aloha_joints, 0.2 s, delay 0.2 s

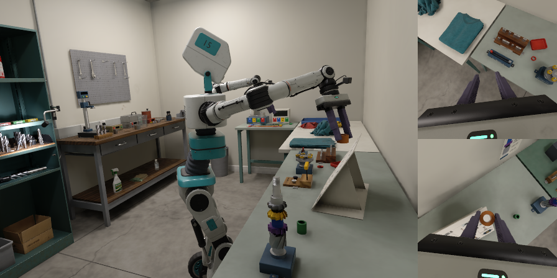R joints 119 62 -106 77 -103 102 85, 507 -553 1103, 9 -38 -92, -97 -23 0, 41. L joints 128 60 -114 94 -89 77 40, 573 378 1120, 46 7 -88, 14 -99 0, 48. Torso joints 376. Base. Camera -129 -1509 1325, 12 98 -19, 99 -13 -7
[2.238, 1.040, -1.996, 1.636, -1.550, 1.338, 0.703, 0.37, 2.071, 1.082, -1.845, 1.337, -1.796, 1.776, 1.492, 0.32, 0.376, 0.000, 0.000, 0.000]

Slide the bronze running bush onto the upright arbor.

[2.238, 1.044, -1.996, 1.638, -1.552, 1.335, 0.702, 0.37, 2.072, 1.079, -1.845, 1.337, -1.796, 1.779, 1.494, 0.25, 0.376, 0.005, -0.001, -0.231]
